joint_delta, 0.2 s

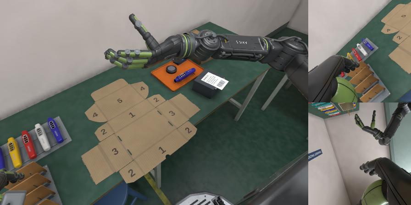R joints 85 29 -74 104 -23 6 -13, 497 114 1222, 60 61 52, -50 79 -34, 96, tips 15 -12 123, 21 106 124, 4 106 125, -13 107 122, -28 104 102. L joints -6 65 47 118 74 -99 9, 353 474 1002, 0 0 -100, -100 0 0, 96, tips 15 12 123, 21 -106 124, 4 -106 125, -13 -107 122, -28 -104 102. Torso joints 358. Base. Camera 117 237 1445, 56 -30 -77, -50 -87 -3

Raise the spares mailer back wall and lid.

R463524518543706360531500t500500500r500500500 L500499500500499500500500
